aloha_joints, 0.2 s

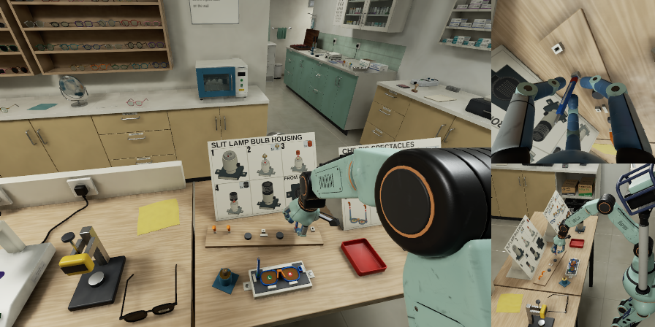R joints -8 31 95 -2 28 -116, 594 81 60, 33 4 -94, -56 81 -16, 27, tips 0 -22 146, 19 11 147, -18 11 147. Torso joints 289. Base. Camera 60 217 659, 83 6 -56, 8 -100 0
[-0.134, 0.543, 1.663, -0.040, 0.481, -2.033, 0.19, 0.000, -0.022, 0.146, 0.019, 0.011, 0.147, -0.018, 0.011, 0.147, 0.289, 0.000, 0.000, 0.000]

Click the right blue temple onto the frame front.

[-0.134, 0.543, 1.662, -0.040, 0.481, -2.033, 0.13, 0.000, -0.018, 0.146, 0.015, 0.009, 0.147, -0.014, 0.008, 0.147, 0.289, 0.000, 0.000, 0.000]
